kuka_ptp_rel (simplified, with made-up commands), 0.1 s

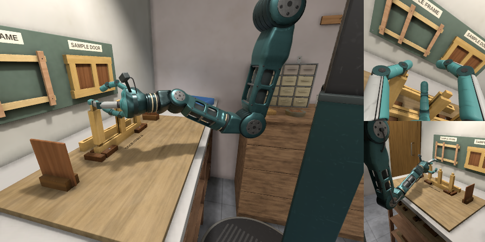R joints -43 1 114 47 -32 49, 471 359 1010, 90 43 2, 43 -90 -3, 58, tips 0 -38 153, 32 19 153, -32 19 153. Torso joints 628. Base. Camera -72 597 1118, 61 -72 -32, -76 -65 -1

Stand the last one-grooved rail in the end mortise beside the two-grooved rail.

PTP_REL {A1 0.10, A2 -0.21, A3 -0.97, A4 1.62, A5 0.69, A6 -1.85}
GRIP(58.6)
